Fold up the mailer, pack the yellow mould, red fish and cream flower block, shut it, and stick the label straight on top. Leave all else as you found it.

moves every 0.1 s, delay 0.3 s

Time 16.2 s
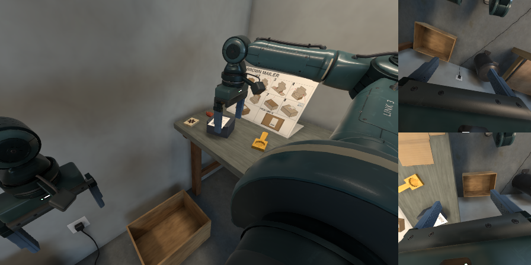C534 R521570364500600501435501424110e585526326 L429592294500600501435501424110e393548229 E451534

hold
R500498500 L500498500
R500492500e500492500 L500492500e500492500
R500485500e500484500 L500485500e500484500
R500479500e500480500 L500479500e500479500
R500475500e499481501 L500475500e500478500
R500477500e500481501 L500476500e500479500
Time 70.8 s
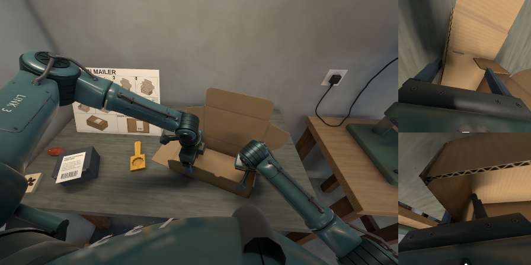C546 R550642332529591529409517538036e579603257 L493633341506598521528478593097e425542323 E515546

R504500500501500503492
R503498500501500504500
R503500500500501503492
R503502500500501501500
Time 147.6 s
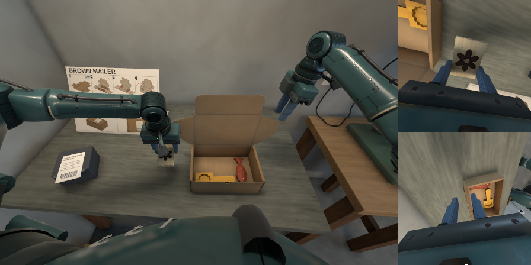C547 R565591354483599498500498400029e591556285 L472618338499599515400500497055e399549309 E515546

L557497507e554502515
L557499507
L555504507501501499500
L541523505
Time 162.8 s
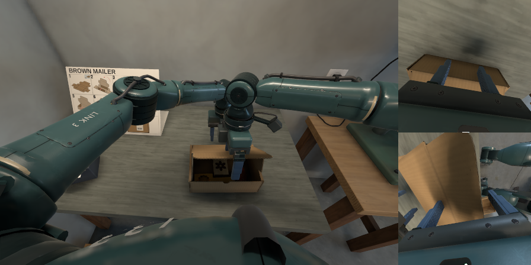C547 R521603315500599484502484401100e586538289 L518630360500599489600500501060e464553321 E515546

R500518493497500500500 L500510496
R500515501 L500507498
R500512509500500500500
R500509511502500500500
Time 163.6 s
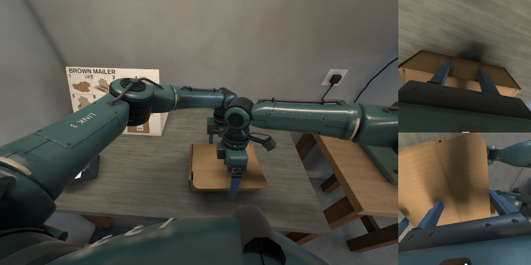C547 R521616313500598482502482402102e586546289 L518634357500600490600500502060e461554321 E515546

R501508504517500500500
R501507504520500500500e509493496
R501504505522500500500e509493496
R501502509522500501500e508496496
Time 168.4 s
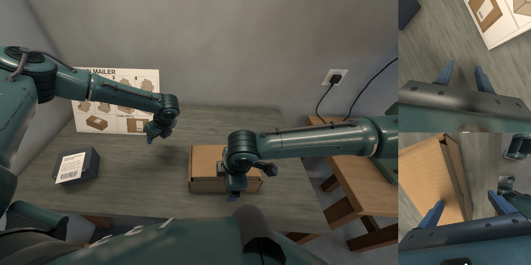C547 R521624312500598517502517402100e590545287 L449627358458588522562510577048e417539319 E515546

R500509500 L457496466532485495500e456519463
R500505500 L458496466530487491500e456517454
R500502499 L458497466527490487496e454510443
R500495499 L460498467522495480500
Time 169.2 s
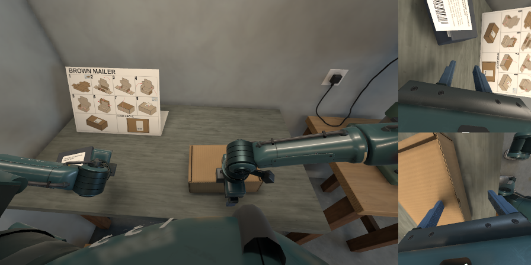C547 R521629311500598517502517402100e589548287 L411622328462562568517432571040e375547280 E515546

R518488529497500501500 L464498468512502481500e502470457
R521486533497500500483 L464501469509502485500e504477473
R523485537497500499500 L473508481504502491500e502490494
R524485537497500500483 L485512494e499500511
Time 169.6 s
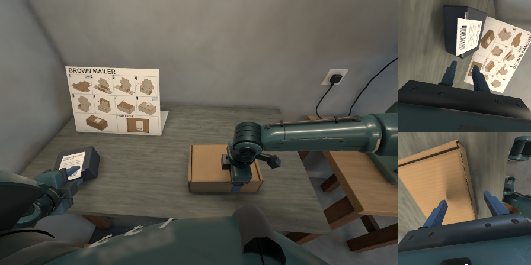C547 R526623319499599514502514401078e592544286 L397620315486553584492415552035e367533247 E515546

R527486534497500500500 L494508500
R532487530497500500482
R538491523497500500500 L500500500
R543495516497500500482
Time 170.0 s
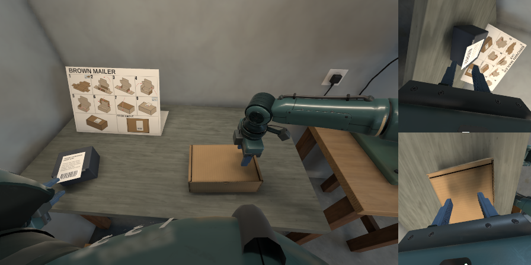C547 R536616335500600509502509400053e593541285 L387624307494549587484414548035e368527243 E515546

R545497511496500499500
R543498509497500499488e511497493
R535499506498500500500
R525499504498500500500
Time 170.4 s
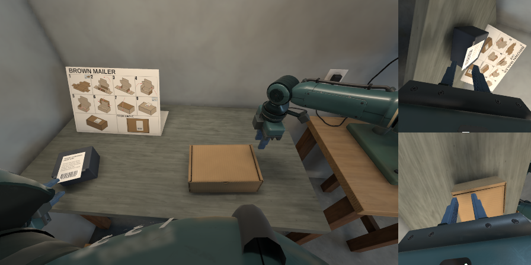C547 R554612344500600504502504400026e597541284 L387624307493549587484414548035e368528244 E515546

R512499502
hold
R500500500
hold
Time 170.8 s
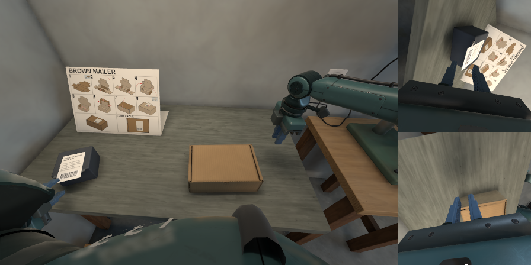C547 R567612346500600500502500400018e600541281 L387624308493549587484414548035e368528244 E515546

L499501503
L498502512e500503510
L498504518e499503515
L498507518
L498508516
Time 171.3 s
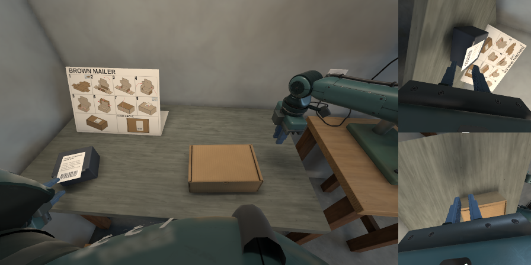C547 R568612346500600500502500400018e600541281 L386624309493549587484413548035e368528244 E515546

L499506512
L500503508500500500474
L500499505
L499496504
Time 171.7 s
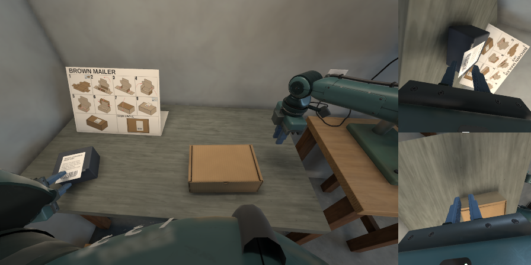C547 R568612346500600500502500400018e600541281 L385627316493549587484414548035e367531250 E515546

hold
hold
L500500500500500500492
hold
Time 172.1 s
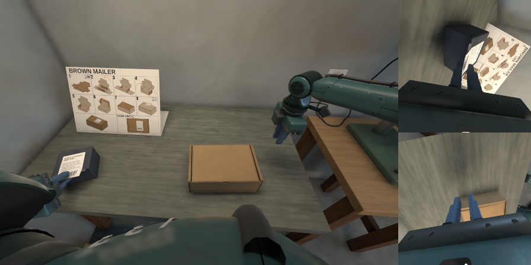C547 R568612346500600500502500400018e600541281 L385627319493549587484414548008e367531250 E515546

hold
L500503500
L499501503
L497498508
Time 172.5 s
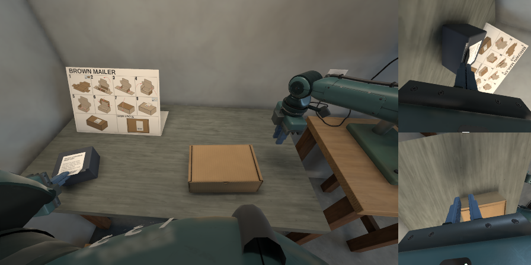C547 R568612347500600500502500400018e600541281 L385626319493548587485413547000e367531250 E515546

L496493513
L494480518
L495469514
L496460512
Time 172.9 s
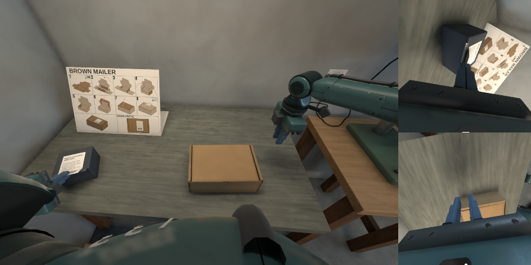C547 R568612347500600500502500400018e600541281 L384625321493549587484414548000e367530250 E515546

L497459511
L498472508
L499489503
hold
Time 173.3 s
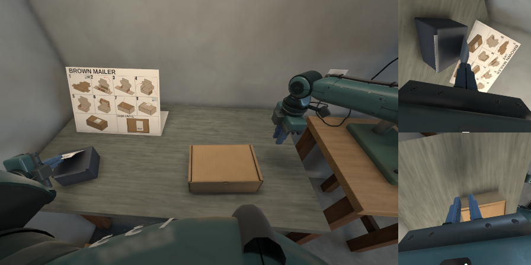C547 R568612346500600500502500400018e600541281 L382610327493549587485414548000e369523242 E515546

hold
L517503505500501500500
L535506510499502500500
L549509514498503499500
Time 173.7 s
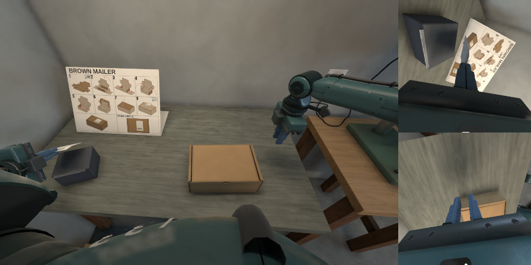C547 R568612346500600500502500400018e600541281 L382605328493549587485414548000e370519238 E515546

L557510516498503499500
L561510516498503500500
L561510515498504500500
L562508514498504500500
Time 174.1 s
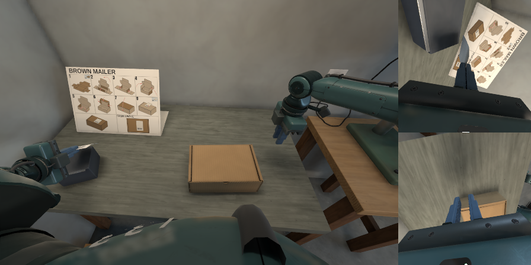C547 R568612346500600500502500400018e600541281 L399608333497551586486415550000e369523246 E515546

L562505511498504500500
L563502506498504500500
L564498502498504500500
L564495498498504499500
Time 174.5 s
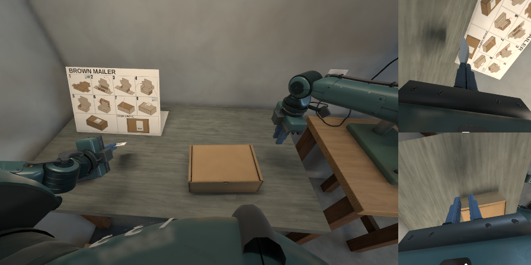C547 R568612346500600500502500400018e600541281 L426612340501554584488416553000e369538265 E515546

L563493496498504499500e532534542
L562492495498504500500e540532543
L563492495498504500500e547532541
L563493494498504500500e553529538
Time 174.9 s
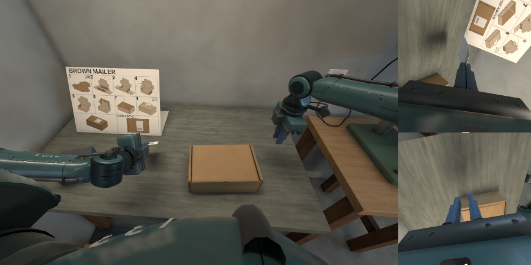C547 R568612346500600500502500400018e600541281 L454611341507557582491418557000e378557282 E515546

L563493494498504500500e557524534
L563493494498504499500e560520528
L562492494498504499500e560515522
L563492494498504500500e563512517
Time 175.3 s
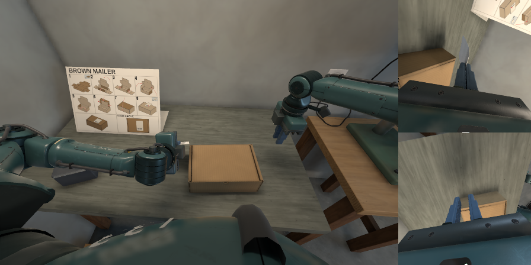C547 R568612346500600500502500400018e600541281 L482608339511559580494420560000e398571301 E515546

L561492494499504500500e560507513
L550494495499503499500e548503507
L537495496499503499500e534500503
L520498498
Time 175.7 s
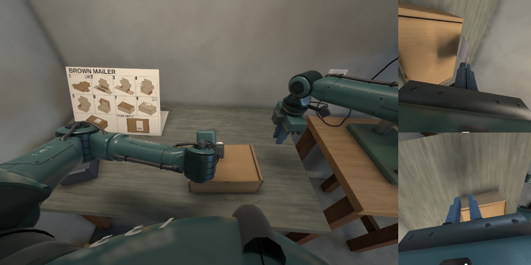C547 R568612346500600500502500400018e600541281 L510605337516562577497423563000e426578312 E515546

hold
hold
hold
R489501501 L500512496
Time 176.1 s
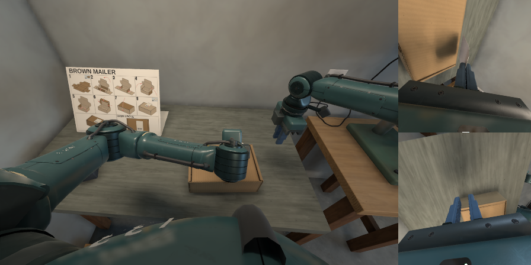C547 R568612346500600500502500400018e600541281 L523604335519563575499423564000e442579314 E515546

R477503503 L500524492
R467504504 L499525488
R463505504 L499520485
R461505504 L500519485
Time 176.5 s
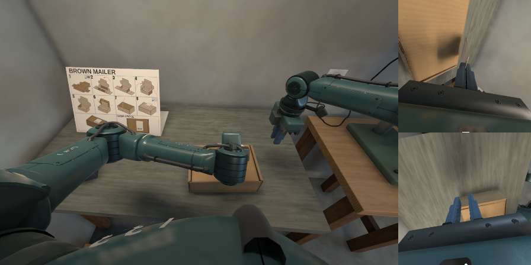C547 R564612347500600500502500400018e599541282 L523607334519563575499423564000e441580313 E515546

R460505503e475500512 L500520487
R461508500 L500518491
R462510497 L500516493
R464515491 L500513496
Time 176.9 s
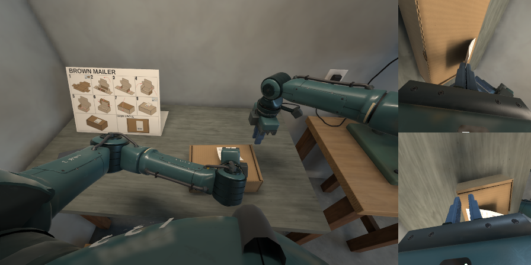C547 R548615348500600500502500400018e590543287 L523617328519563576498423564000e442585310 E515546

R468517488 L500509497
R475515488 L500504498
R482512490
R491512493 L500500500
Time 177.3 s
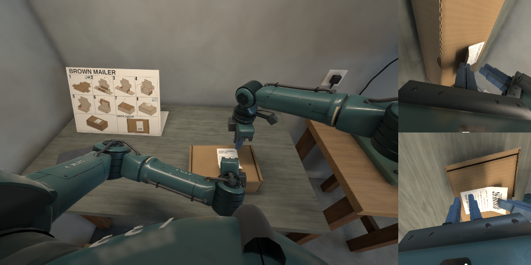C547 R531620346500600500502500400018e580546291 L523624326519563576499423564000e442589307 E515546

R497513495
R500510498
R500506500 L500500500
hold
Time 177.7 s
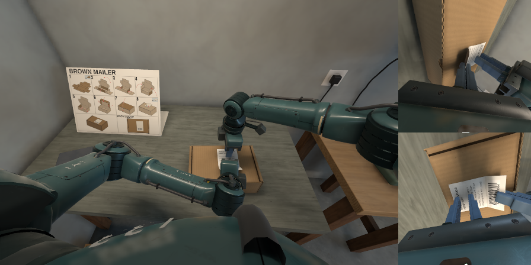C547 R525626342500600500502500400018e576549292 L523624325519563576499423564000e442589307 E515546

hold
hold
L500499500500501500510
L500499499
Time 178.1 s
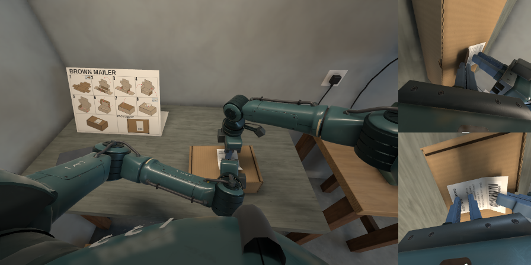C547 R525628342500600500502500400018e576551292 L523624326519563576498423564000e442589307 E515546

L500498494
L500498488
L500497486
L498497488e505502500
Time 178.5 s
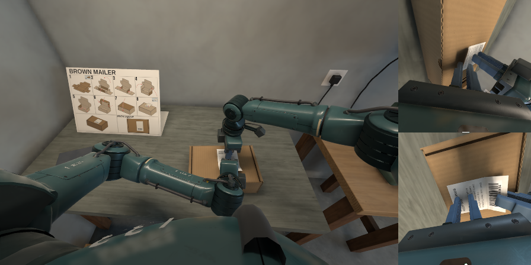C547 R525628342500600500502500400017e576551292 L523624325520562576499423564010e441589307 E515546

R501498500e500495501 L487496494e492498503
R501492498 L473495500499500500505
R500489492 L461494504
R500490484 L455494506500499500508
